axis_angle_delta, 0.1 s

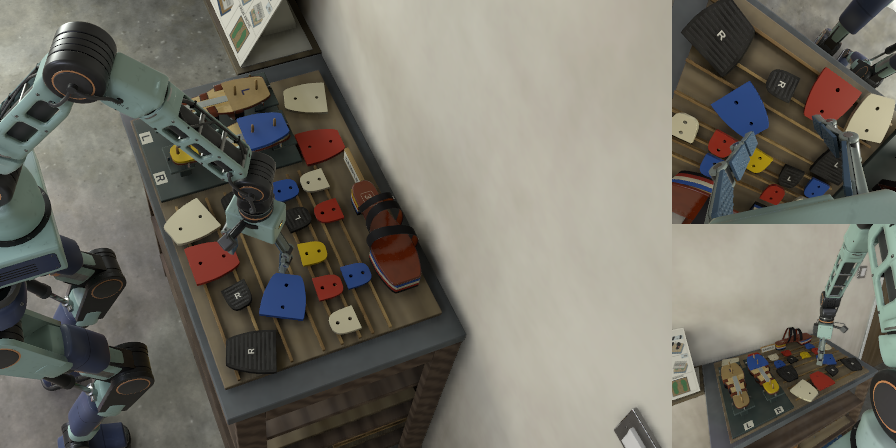R 449 -194 89, 1 4 -100, -73 68 2, 96. Base. Camera 191 -1049 1612, 24 48 -84, 93 -37 5

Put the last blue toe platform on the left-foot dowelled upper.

position: 1.2 -5.6 -1.6; rotation: -0.20 0.00 0.98 8.9
base: 0.0 0.0 0.0
